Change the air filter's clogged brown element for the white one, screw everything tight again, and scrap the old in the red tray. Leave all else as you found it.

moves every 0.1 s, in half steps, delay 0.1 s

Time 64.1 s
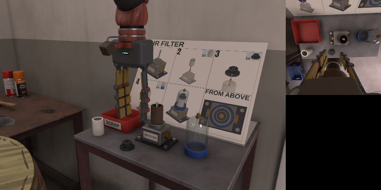C516 R497546390501600502581500441048e452400334

R566458528
R551488521
R529526510
R510550501
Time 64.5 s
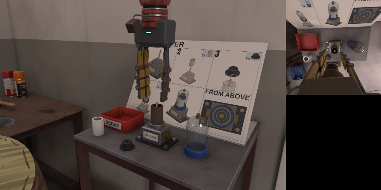C516 R509541396500600501581501441048e457402337

R498552496
R498536496
R498518496
hold
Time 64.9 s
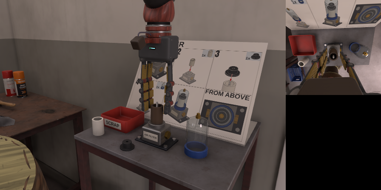C516 R509550396500600501581500441048e461405341

hold
R500496498
hold
R500496498500500500479
R500496498
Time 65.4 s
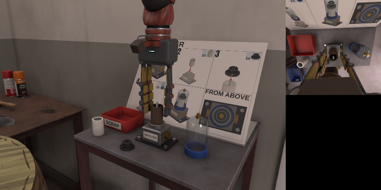C516 R509550396500600501581500441048e461405341

hold
hold
hold
hold
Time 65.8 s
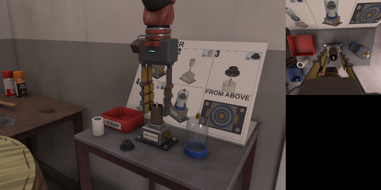C516 R509550396500600501581500441036e461405341

hold
hold
R500486498
R500468498
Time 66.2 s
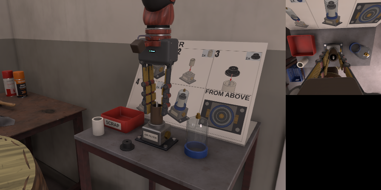C516 R509550396500600501581500441032e461405341

R500438498
R498414496
R489416509
R470444530
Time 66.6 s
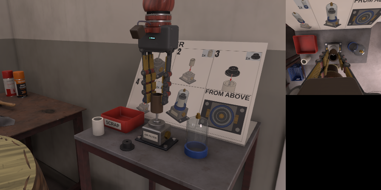C516 R509537396501600501581500441032e455399335

R450482555
R435510572
R427530577
R427540575
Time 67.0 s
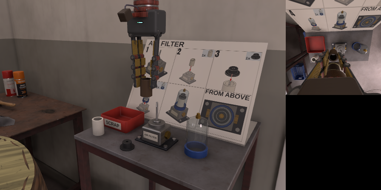C516 R499535408501600500581499441032e452401342

R432548569
R440556560
R455554545
R474544524
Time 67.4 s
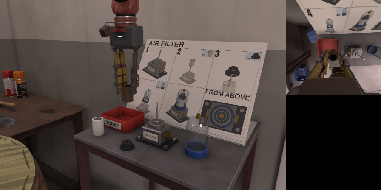C516 R486546423501600500581499441032e451407353

R490526507
R498512498
hold
hold
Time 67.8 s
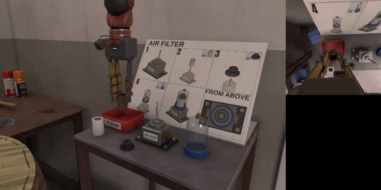C516 R484551425500600501581500441032e451409356

R500512498
R500530496
R500546496
R500546498
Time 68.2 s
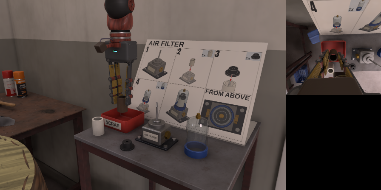C516 R484555425500600501581500441032e453411359

R498538496
R498524496
R500514496
R500508498
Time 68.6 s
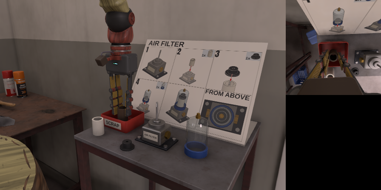C516 R483563425500600501581500441032e454414362

R500504498
hold
hold
R500496498
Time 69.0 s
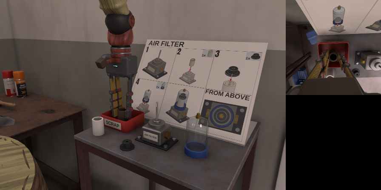C516 R484564425500600501581500441032e454415362

hold
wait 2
R500498496500500500516
hold
hold
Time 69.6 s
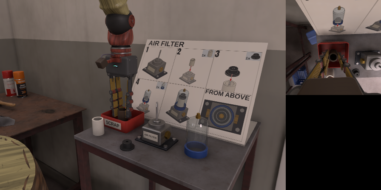C516 R484564425500600501581500441032e455415362

hold
hold
hold
R498494498
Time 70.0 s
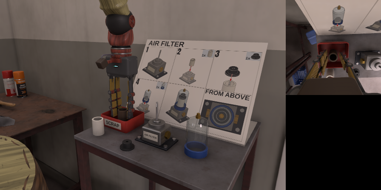C516 R484564425500600501581500441048e455415362

R498482498
R500466496
R495444490
R487426483
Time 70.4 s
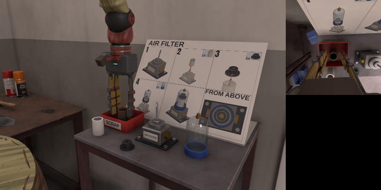C516 R484560425500600501581500441048e453412359

R464432464
R442454444
R431488430
R433510432
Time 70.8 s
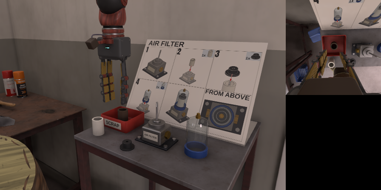C516 R475549417501600501581500441048e445404347

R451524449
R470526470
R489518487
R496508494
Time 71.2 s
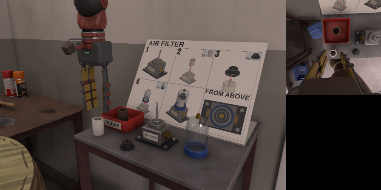C516 R467554409501600501581500441048e443404346

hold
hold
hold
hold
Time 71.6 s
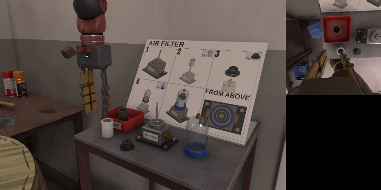C516 R466554408500600501581500441048e443404346

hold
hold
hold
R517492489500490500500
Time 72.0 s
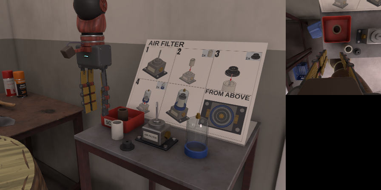C516 R466554408500600501581500441048e443404346

R537486480500480500500
R562488470500476500500
R572500465500476500500
R556530472500474498500
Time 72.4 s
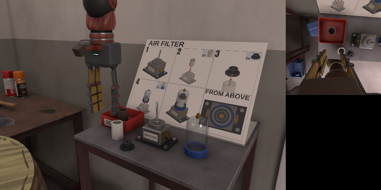C516 R477553403500600501588501453048e447403343

R529554484500474498500
R508558493500474498500
R500542498500478498500
R498518498502486498500
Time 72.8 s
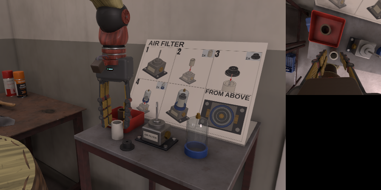C516 R481564402500600500595500470048e452408349

R498504494
hold
R500498496500500500500
R500498500
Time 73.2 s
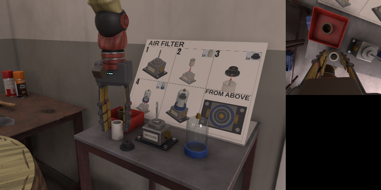C516 R481565402500600501596500472048e452409349

R500498500500500500479
hold
hold
hold
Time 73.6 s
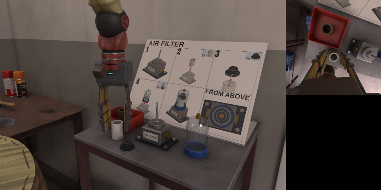C516 R481565402501600501596500472048e452409350

hold
hold
hold
hold
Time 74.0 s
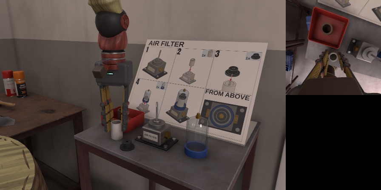C516 R481565402500600501596500472032e452409350

hold
hold
R500486496500502500500
R500466496500508500500
R508436497500512500500
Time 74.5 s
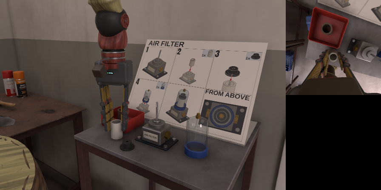C516 R481562402501600501595500470032e451407348

R522408495500514500500
R540396491500514500500
R557398486500516500500
R577412485498516500500
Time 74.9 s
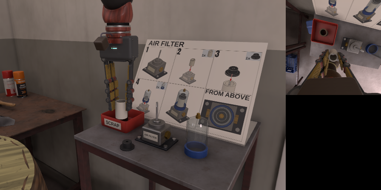C516 R488544400501600502592500461032e448400337

R593426484498514500500
R593450482498514500500
R585478482500514500500
R561516484500514498500
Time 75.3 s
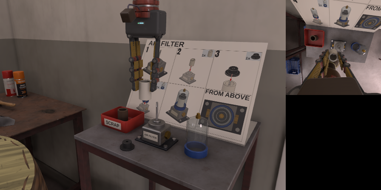C516 R506533397499600501587501451032e453398334

R529554490498514498500
R506570496498514498500
R498558498500514498500
R498534498502512498500
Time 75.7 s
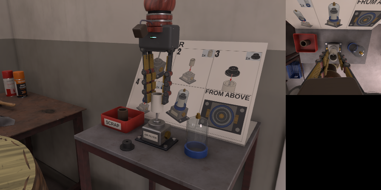C516 R510546397500600500581500442032e459403339

R498514494
hold
hold
hold
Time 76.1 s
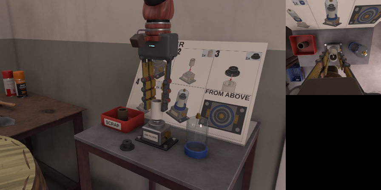C516 R509547396501600501580500441032e459404340

hold
hold
R500498498
R500502496
R500506496
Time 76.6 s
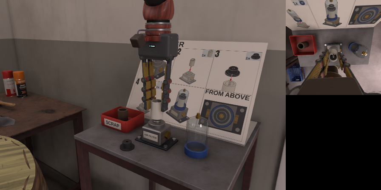C516 R509547396501600501580500441032e460404340

R500510496
R500508498
R500508498
R498504498
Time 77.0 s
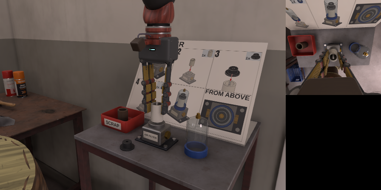C516 R510550396501600501580500441032e461405341

R498502496
hold
hold
R500498498500500502516
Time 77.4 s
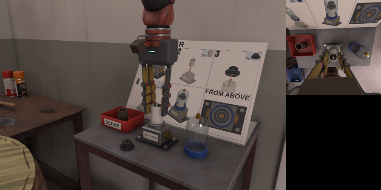C516 R509550396501600501580500441032e461405341

hold
hold
hold
hold
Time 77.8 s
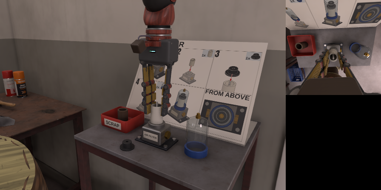C516 R509550396500600501580501441033e461405342

hold
hold
hold
R500488496
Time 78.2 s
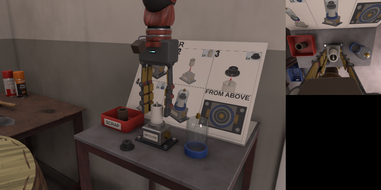C516 R510550396500600501580501441048e461405342

R500470496
R498448496
R492434495
R473450486
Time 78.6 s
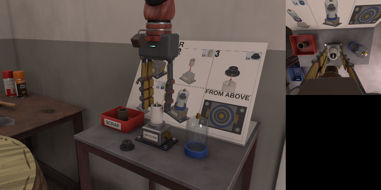C516 R509544396500600501580501441048e457402337

R450488475
R430532467
R426558465
R434570468
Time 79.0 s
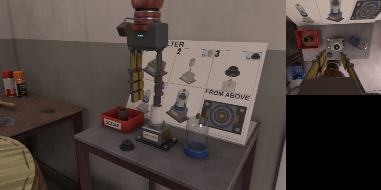C516 R497546391500600501580500441048e452400334

R448578473500500500500
R467570482
R485552489
R496528496
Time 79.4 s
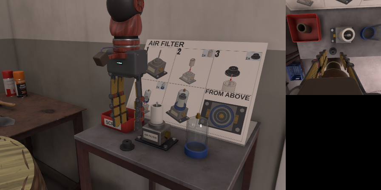C516 R489560387501600500580500441048e454404340

hold
R500498498
hold
hold
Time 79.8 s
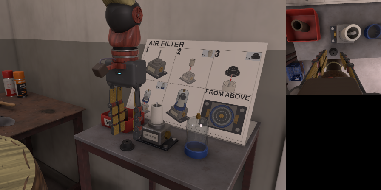C516 R489562387500600501580500441048e455405340

R500512496
R500524496
R498530496
R500522498
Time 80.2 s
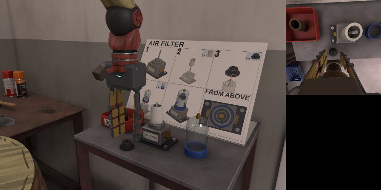C516 R489565387500600501580500441048e457407343

R498516496
R500510496
hold
hold
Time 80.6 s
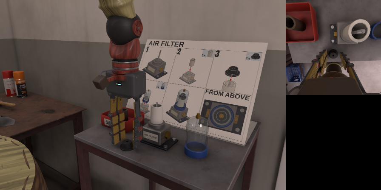C516 R489569387500600501580500441048e458409345

hold
R498496498500500500468
hold
hold
R500498496
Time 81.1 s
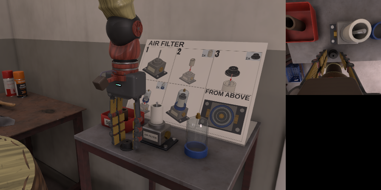C516 R489569387500600501580500441048e458409345

hold
hold
hold
hold
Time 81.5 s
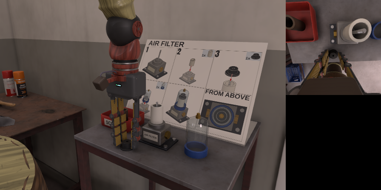C516 R489569387500600501580500441029e458409345

hold
hold
hold
hold
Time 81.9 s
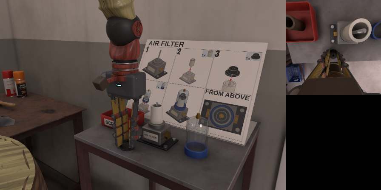C516 R489569387500600501580500441024e458409345

R500494498500496500500
R500480498500484500500
R500460498500468500500
R504432500500460500500
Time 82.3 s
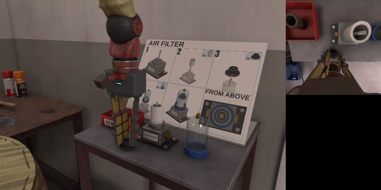C516 R489566387500600501586500450024e456407343

R510412501500458500500
R523402509500458500500
R535404514500458500500
R552412523500458500500
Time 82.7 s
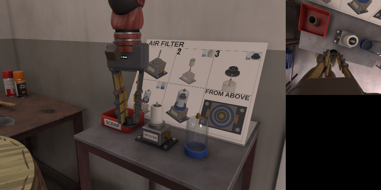C516 R493548389501600501597500477024e450400333

R564424528498458500500
R568448530498458500500
R564470528500458500500
R543496519500458500500
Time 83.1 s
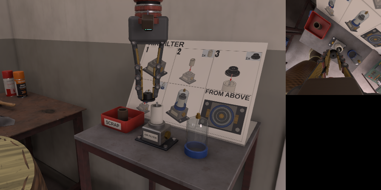C516 R506537395500600501600500507024e454399334

R523510509500462498500
R506512500502476498500
R500502498502490498500
hold
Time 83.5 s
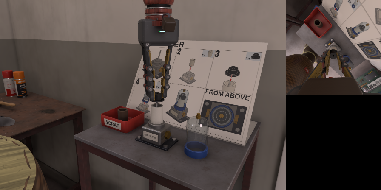C516 R509539396500600501597500525024e456400336

hold
hold
hold
R500498496
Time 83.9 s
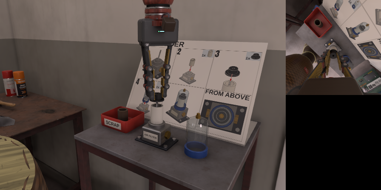C516 R509539396500600501597499525024e456401336

R500502496
R500506496
R500508498
R500508498
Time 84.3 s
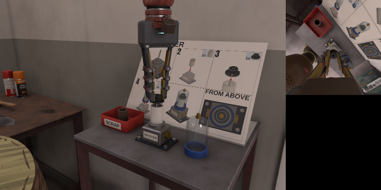C516 R509540396500600501597499525024e457401337

R500508498
R500510496
hold
R500504498
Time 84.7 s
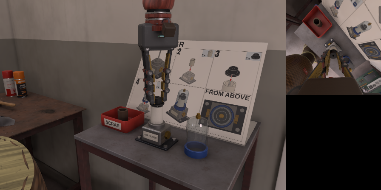C516 R509542396500600501597500525024e458402338

hold
hold
R498500498500516500500
R498500498500536500500
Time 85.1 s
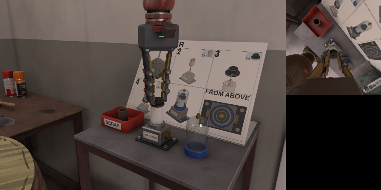C516 R509542396500600500598499522024e458402338

R498500498502570500500
R498500498502598500500
R498500498502614500500
R498500498500618500500
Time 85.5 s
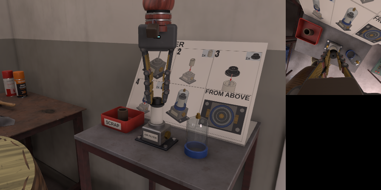C516 R509542396501600501593500463024e458402338

R498500498502620500500
R498500498502620500500
R498500498502620500500
R498500498502620502500
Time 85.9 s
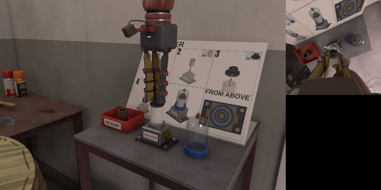C516 R509542396501600500535500406024e458402338

R498500498502620502500
R498500498502620500500
R498500498502620500500
R498500498502620500500
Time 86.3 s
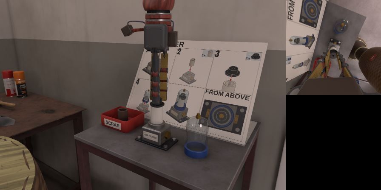C516 R509542396501600500455501411024e458402338

R498500498502620500500
R498500498502620500500
R500500498502620500500
R500500498502618500500
